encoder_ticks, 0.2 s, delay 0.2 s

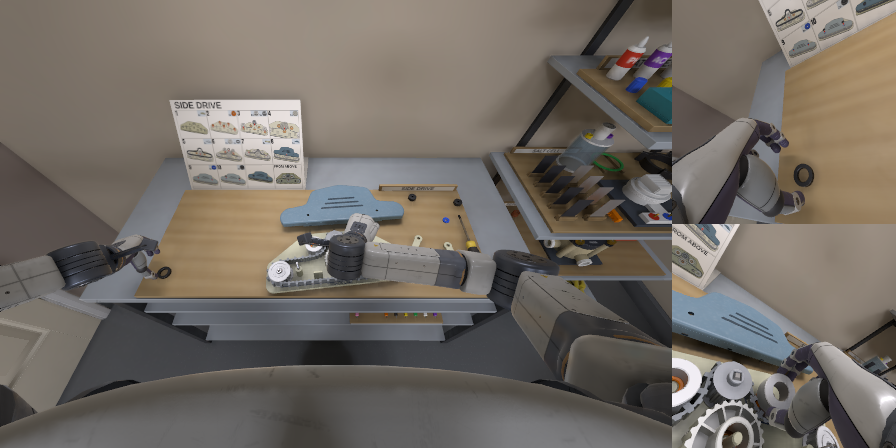R joints 45 22 -84 110 -4 -103 94, 496 -60 88, 23 -12 -96, 92 -30 26, 43, tips 16 18 124, 24 76 125, 5 76 126, -10 43 56, -22 42 51. L joints 64 90 -103 112 25 -40 86, 423 493 75, 0 0 -100, -91 -41 0, 62, tips 15 -9 124, 23 -86 126, 6 -86 126, -10 -40 66, -22 -39 60. Torso joints 754. Base. Head 0 54. Camera 123 -1 675, 58 0 -81, 0 -100 0
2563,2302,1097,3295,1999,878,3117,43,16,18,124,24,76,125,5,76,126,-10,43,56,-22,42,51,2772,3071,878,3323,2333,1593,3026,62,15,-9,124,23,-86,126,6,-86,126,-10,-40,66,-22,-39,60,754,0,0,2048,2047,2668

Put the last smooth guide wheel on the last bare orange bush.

2558,2320,1141,3293,2083,924,3093,28,21,59,109,21,53,119,6,54,118,-11,44,55,-22,42,51,2772,3072,878,3322,2334,1594,3024,63,15,-9,124,23,-86,126,6,-86,126,-10,-40,66,-21,-39,60,754,0,0,2048,2046,2668
